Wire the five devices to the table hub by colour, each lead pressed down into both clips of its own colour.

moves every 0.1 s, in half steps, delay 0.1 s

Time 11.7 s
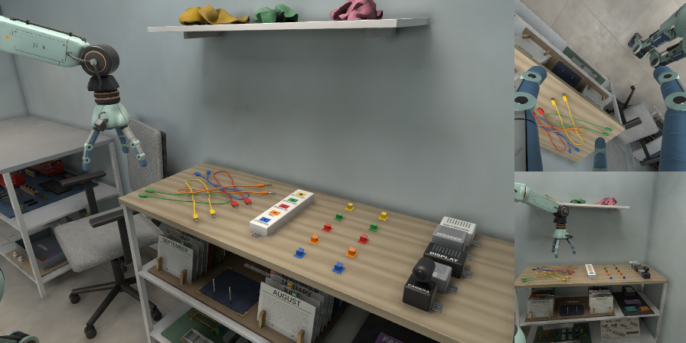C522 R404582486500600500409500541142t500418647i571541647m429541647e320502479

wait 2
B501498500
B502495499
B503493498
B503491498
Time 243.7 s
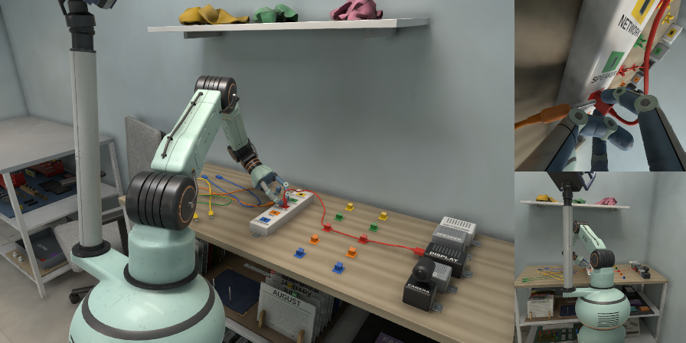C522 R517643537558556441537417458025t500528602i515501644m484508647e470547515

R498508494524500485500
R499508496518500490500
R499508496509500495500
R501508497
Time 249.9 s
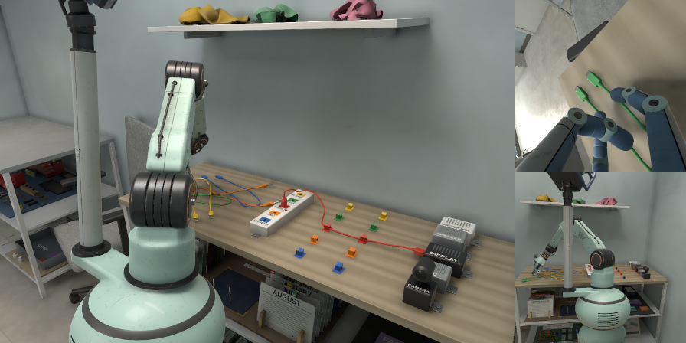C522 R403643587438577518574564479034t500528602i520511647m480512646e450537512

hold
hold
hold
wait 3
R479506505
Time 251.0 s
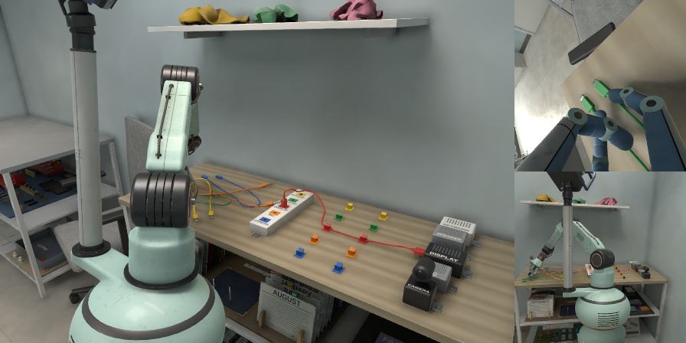C522 R394645589438577518574564479031t500528602i519510646m482511646e446539514

R475522509
R484524503
R491524503
R496514501
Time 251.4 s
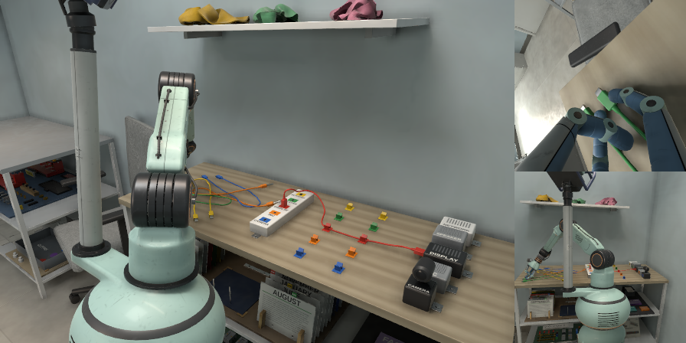C522 R389650590438576518573565479032t500528602i519510646m482511646e443544517

hold
R500502500i500501501m500501501
Ri500502501
Ri500503501m500502502
Ri500504501m499503502
Ri500505501m499504502
R499502503
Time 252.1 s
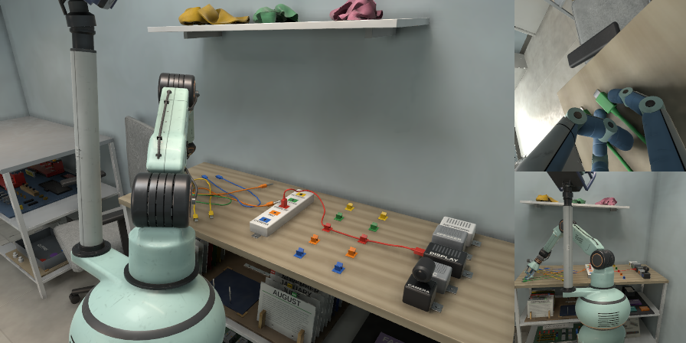C522 R389651591438576518573565479030t500528602i518510647m482510647e442545517

R499504503
hold
hold
Ri485490495m517490494
hold
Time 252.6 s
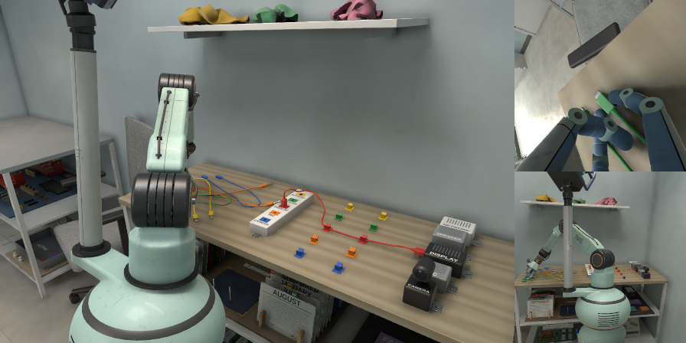C522 R389651591438576518573565479030t500528602i517511647m482510648e442545517

Ri488492496m514492495
Ri488498497m512499496
Ri488500496m512502496
hold
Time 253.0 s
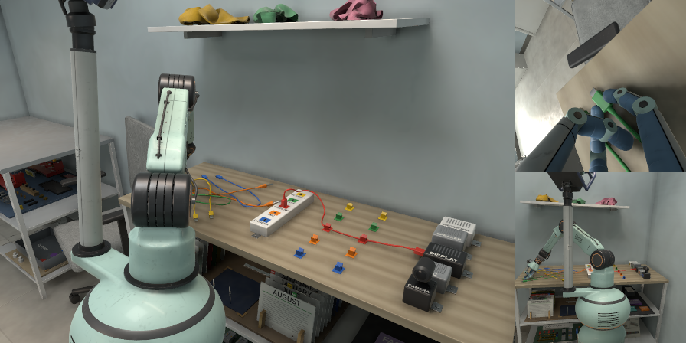C522 R389652591438576518573565479023t500528602i514505648m486503647e442546518

hold
hold
hold
R500486500
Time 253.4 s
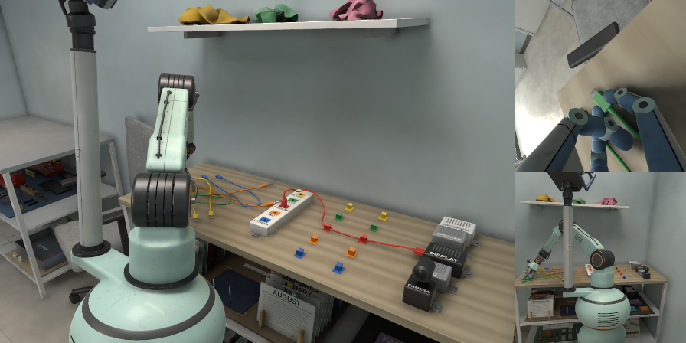C522 R389652591438576518573565479023t500528602i514506648m486505647e442546518

R500470500
R502464499
R500468500
R500480500
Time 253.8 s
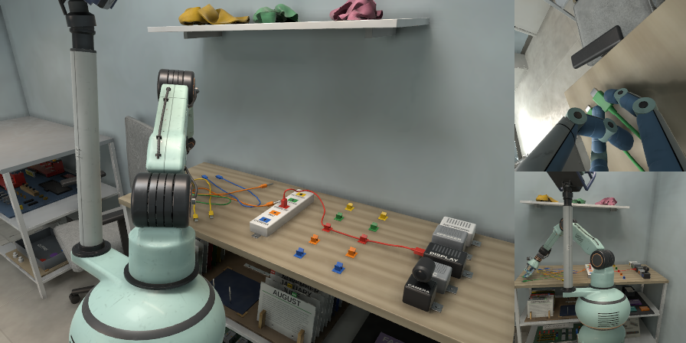C522 R389646591438576518573565479023t500528602i514506648m487505647e443542516

hold
hold
hold
Ri482492489m517493489
Ri482491489m518492489
